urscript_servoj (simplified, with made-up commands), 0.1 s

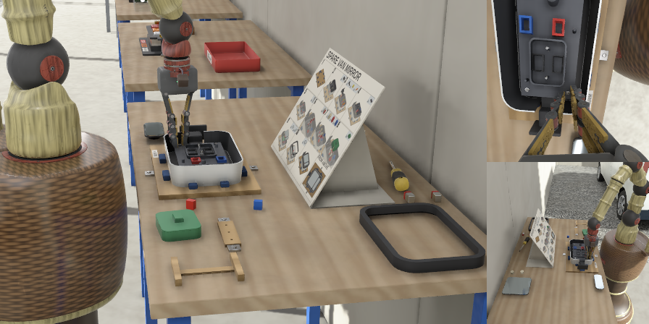R joints -9 -6 39 119 0 27 -65, 393 60 60, 0 0 -100, -96 27 0, 13. Torso joints 229. Base. Camera -467 -1617 658, 50 80 -33, 85 -53 1
servoj([-0.1653, -0.1001, 0.6832, 2.0770, -0.0083, 0.4773, -1.1275])
rq_move(231)
set_torso([0.229])
set_base([0.000, 0.000, 0.0000])

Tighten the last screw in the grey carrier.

servoj([-0.1676, -0.1066, 0.6842, 2.0877, -0.0079, 0.4711, -1.6230])
set_base([0.000, 0.000, 0.0001])
